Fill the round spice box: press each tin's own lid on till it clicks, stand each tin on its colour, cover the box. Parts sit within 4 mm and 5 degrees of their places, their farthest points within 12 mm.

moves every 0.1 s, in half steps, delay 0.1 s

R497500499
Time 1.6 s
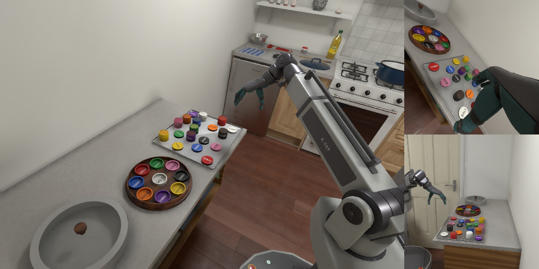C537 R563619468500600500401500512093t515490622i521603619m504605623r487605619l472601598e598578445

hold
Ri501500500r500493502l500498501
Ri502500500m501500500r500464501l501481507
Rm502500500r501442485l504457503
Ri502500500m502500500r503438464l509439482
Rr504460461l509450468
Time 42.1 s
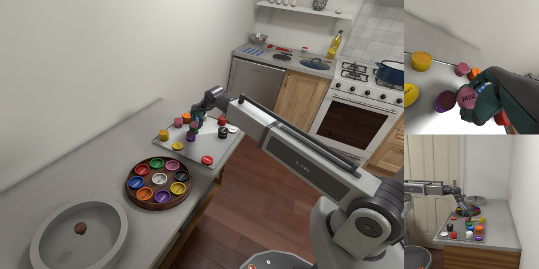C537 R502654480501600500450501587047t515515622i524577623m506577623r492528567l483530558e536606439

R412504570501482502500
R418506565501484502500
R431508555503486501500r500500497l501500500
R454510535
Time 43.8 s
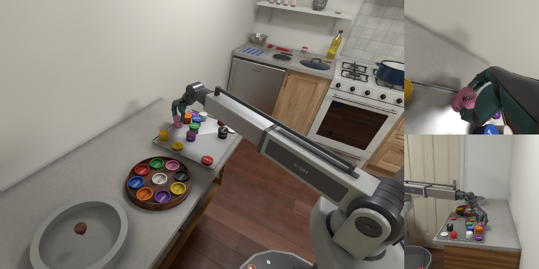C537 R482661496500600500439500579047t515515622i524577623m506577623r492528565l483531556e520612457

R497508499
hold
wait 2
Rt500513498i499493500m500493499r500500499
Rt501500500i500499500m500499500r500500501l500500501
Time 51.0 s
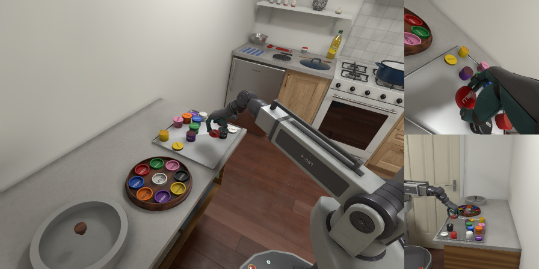C537 R531654466500600500414500552046t515515622i524577623m507575623r492528566l484531557e570606434

R528502606502538499500
R527502604502538499500
R527502604502538499500r500500497
R527502604502538499500
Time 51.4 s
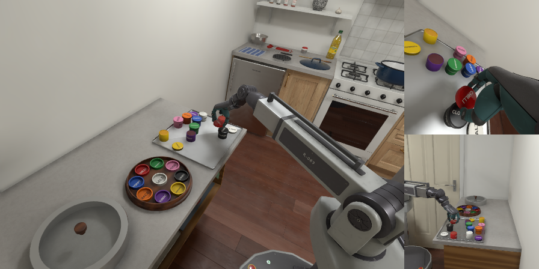C537 R537654488500600500431500573046t515515622i524577623m507575623r492528565l484531557e571606448

R528504602502538499500
R524506588502532499500
R519506573502526499500
R511510546502518499500
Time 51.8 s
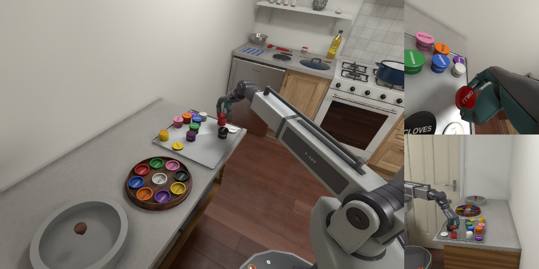C537 R543655507500600500450500587046t515515622i524577623m507575623r492528565l484531556e571607462

R503512521
R498512505
hold
R497504499t503526494r499501498
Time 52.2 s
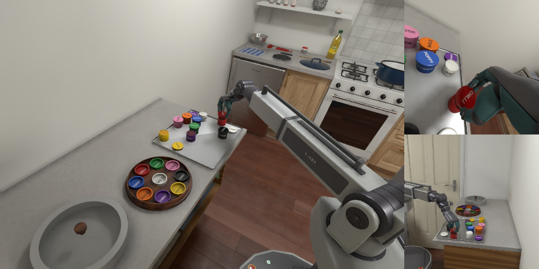C537 R543657510500600500453500588046t515515622i524577623m507575623r492528565l484531556e570609464

hold
hold
hold
R499506498
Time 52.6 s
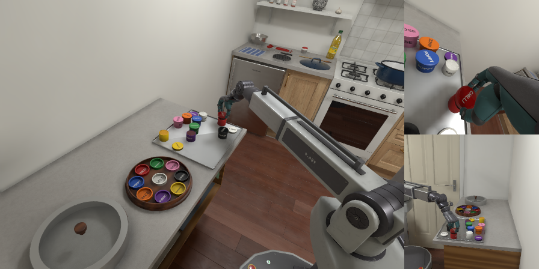C537 R543657510500600500453500588046t515515622i524577623m507575623r492529564l483531556e570609464

R501512497
R499516498
R499518498
R497518499
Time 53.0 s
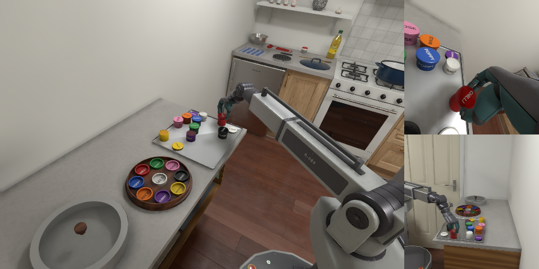C537 R544660510500600500453500588046t515515622i524577623m507575623r492529564l483531556e571611464

R499516498
R497510499
hold
hold
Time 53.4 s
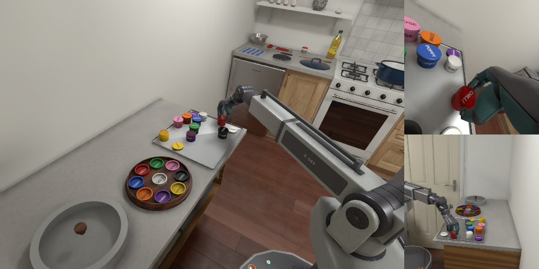C537 R544662510500600500453500588046t515515622i524577623m507575623r492529564l483531556e571613464

Rt501513498i499493500m500493499r500500499
Rt500499500i500499500m500499500r500500501l501500500
Ri500501500m500501500r499500500l500500499
Rr500500499l499500500
Rt500499500i500501500m500501500r500500499l500500501
Ri500501500m500501500l500500501
Rt500495500i500505500m500505500r500500501l501500501
Rt500492499i499508500m500511499r500501505l500499505
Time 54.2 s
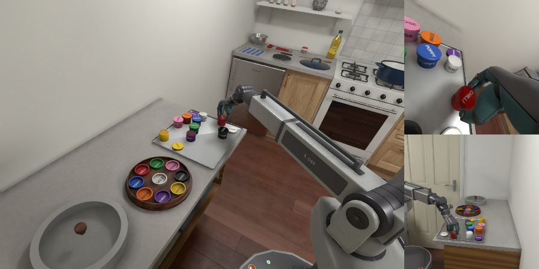C537 R544663510500600500453500588052t515512622i525580623m507578623r492528565l483531556e571613464

Rt500495500m500509500r500501506l500500509
Rt500499500m500505500l500500507
Rr500501503l500502509
Rr499501503
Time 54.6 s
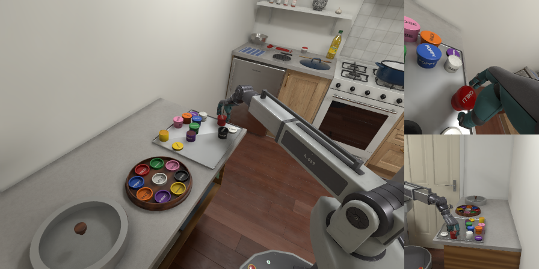C537 R544663510500600500453500588066t515507622i524588623m507587623r492530571l483530563e571613464

R501490497499502498500i500499500r499501503
R504474494499504498500r499501503
R513466481500510500500r500501503l500501502
R529470458500520500500l500501502
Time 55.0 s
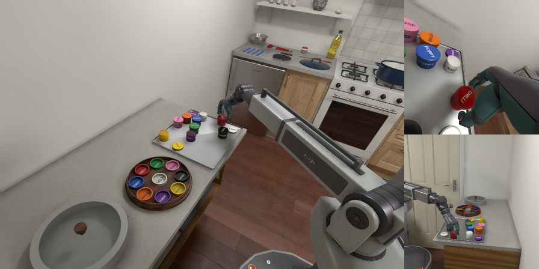C537 R544659509501600500455500589064t515508622i524587623m507587623r491531576l482532568e571610462

R543480442500526500500l500501502
R549494435500530500500
R542508445499526498500
R527514463499516498500
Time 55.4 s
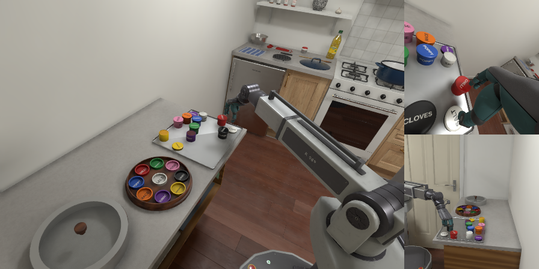C537 R554656497500600500473499596064t515508622i524587623m507587623r492532578l482532570e576608447

R511514481499508498500
R502510495
R497506499
hold
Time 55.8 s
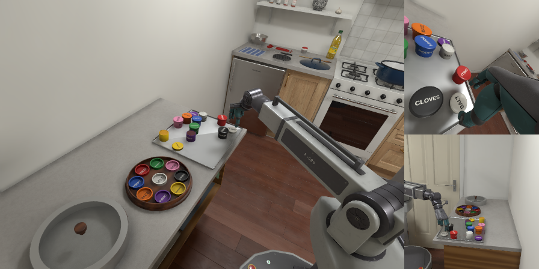C537 R556659494500600500478500598064t515508622i524587623m507587623r492532578l482532570e577610445

hold
hold
R497516499
R497534499
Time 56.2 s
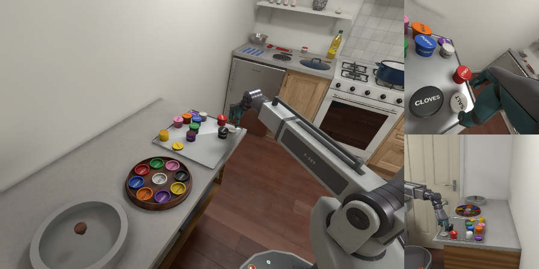C537 R556660494501600500478500598064t515508622i524587623m507587623r492532578l482532570e577611445

R498548501
R498554501
R499542498
R499526498
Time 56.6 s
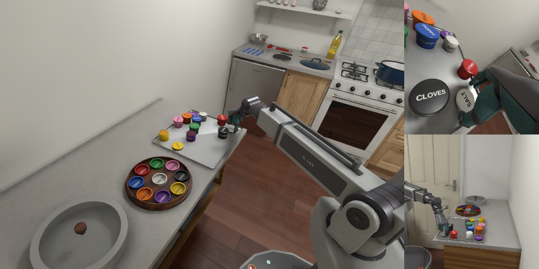C537 R556670494501600500478500598064t515508622i524587623m507587623r492532578l482532570e577619445

R497512499
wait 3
Rt500504500i500496500m500497500
Rt500505500i500495500m500495500
Rt500505500i500495500m500495500
